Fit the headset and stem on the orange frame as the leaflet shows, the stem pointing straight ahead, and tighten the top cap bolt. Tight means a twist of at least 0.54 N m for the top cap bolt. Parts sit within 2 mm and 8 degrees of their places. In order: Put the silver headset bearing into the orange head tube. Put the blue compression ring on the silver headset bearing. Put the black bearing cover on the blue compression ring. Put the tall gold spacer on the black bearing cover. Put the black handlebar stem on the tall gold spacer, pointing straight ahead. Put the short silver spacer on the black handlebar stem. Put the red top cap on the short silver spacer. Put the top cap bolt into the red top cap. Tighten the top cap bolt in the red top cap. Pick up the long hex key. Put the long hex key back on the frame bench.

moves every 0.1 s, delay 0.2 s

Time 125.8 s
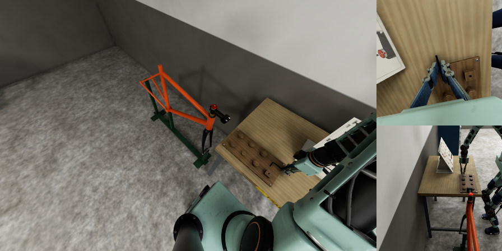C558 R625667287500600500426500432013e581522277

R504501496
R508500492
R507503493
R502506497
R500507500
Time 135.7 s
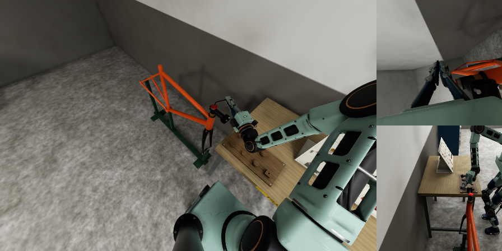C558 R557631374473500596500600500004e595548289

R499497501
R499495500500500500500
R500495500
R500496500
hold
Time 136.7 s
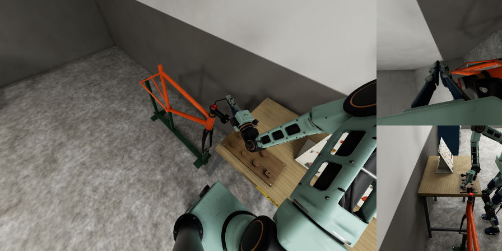C558 R556629374473500596500600500004e595545288

R506476491495492503500
R516483478491494504500
R525494465488496505500
R533503454486499506500
R538508448484501505500
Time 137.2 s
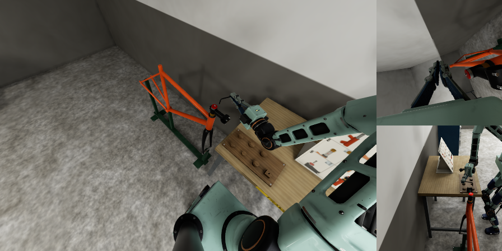C558 R561620367463509592494599488004e594532278

R539509446484502504500
R539510446484503503500
R540511445483503501500
R539510445483503499500
R540510445482504498500
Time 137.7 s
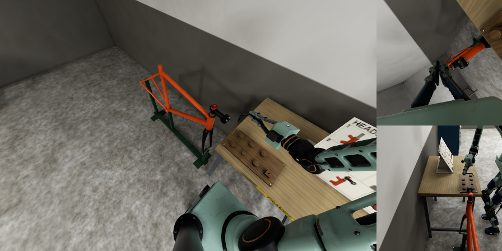C558 R581624339464532588485591461004e592518258

R540511446482504496500
R539511446482504494500
R539510446481504493500
R540510445480504493500
R541510445479504492500
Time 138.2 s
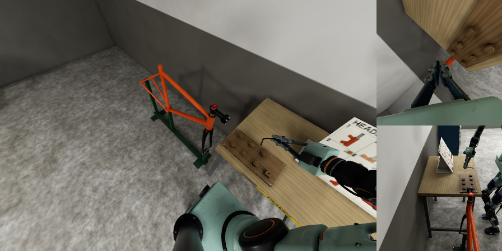C558 R602629309474561575487575435004e584509245

R540511446479504492500
R540511445479505492500
R540510445480507492500
R540509446481507492500
R540510446482508493500
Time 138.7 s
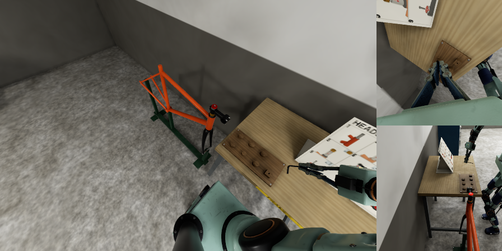C558 R624634279490587548488547413004e577505240

R541510445482509493500
R540510445484510493500
R539511445485512493500
R540514445486513493500
R539519448487513494500
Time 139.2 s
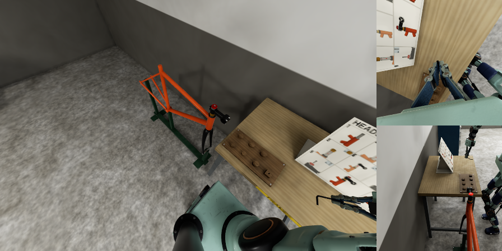C558 R645639249508598520476521405004e580506241

R535531454489513497500
R530542462491511499500
R521546474493508501500
R513543485494506503500
R507533494
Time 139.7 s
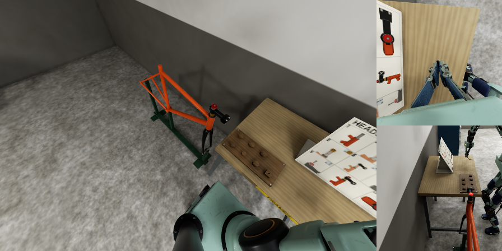C558 R664654225515599498456505410004e596517246

R503523499
R500513499
R500507500
R500503501
hold
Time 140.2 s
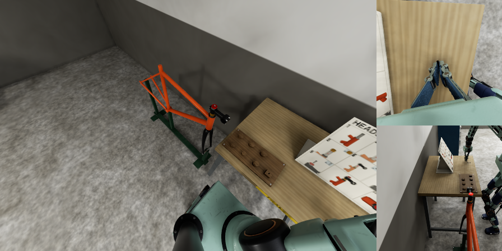C558 R666668222513599493452500412004e608529248

hold
hold
R500500500500500500516
hold
hold
hold
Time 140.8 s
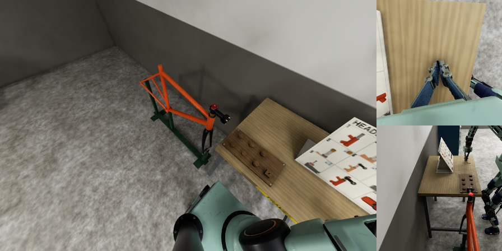C558 R666668222513599493453500412009e609529248

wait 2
R500497500
R500490500e495496506
R500480500e490491507
R499471501
R496465500
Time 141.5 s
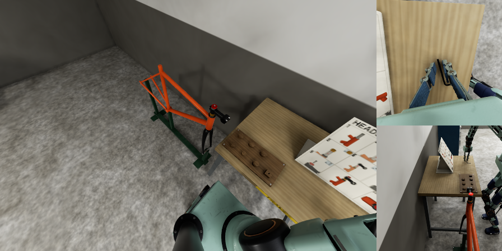C558 R666666222513599493453500412022e608528249

R492464500
R488466501
R484468501
R483471501
R485477500
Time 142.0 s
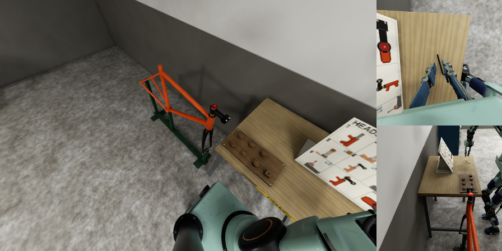C558 R663649222513599493453500412022e596518250

R489486500
hold
R499499500500500501500
hold
hold
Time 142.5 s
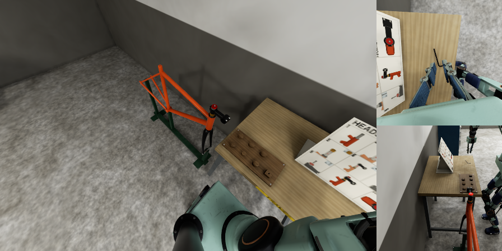C558 R657638222513599493452500412022e586511249

hold
hold
hold
hold
hold
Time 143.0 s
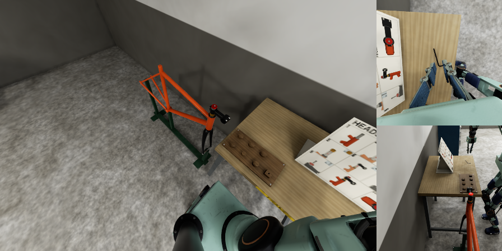C558 R656638222512599493452500412022e586511250

hold
hold
hold
hold
hold
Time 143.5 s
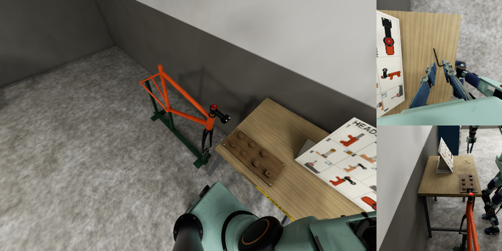C558 R656638222512599493452500412022e586511250

done
